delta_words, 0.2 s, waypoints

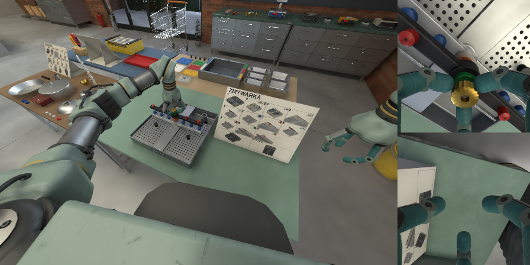R 450 368 225, 0 100 0, -66 0 -75, 48, tips 0 -32 147, 28 16 147, -28 16 147. L -132 490 541, 0 100 0, -67 0 -74, 25, tips 0 21 133, 18 -10 133, -18 -10 133. Base. Camera 654, 0 78 63, 100 0 0

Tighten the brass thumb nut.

R right 0 open 1t500500500i500500500m499499500 L up 1 near 1 cw 14 close 18t500500499i499501498m501500498 B500500500
